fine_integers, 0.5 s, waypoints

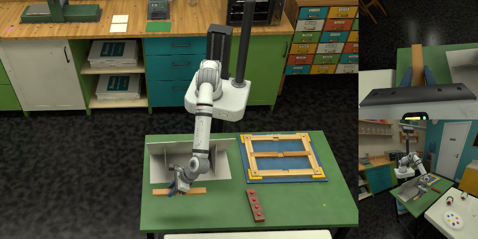R 752 -10 139, 19 -54 -82, -94 -34 1, 29. Base. Camera 1593 310 1470, -68 -22 -70, -30 95 -1
75176,-1050,13949,22113,-15497,6897,2929,0,0,0

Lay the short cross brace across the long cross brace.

74908,-725,14206,22112,-15501,6936,1437,-4800,-1276,1443
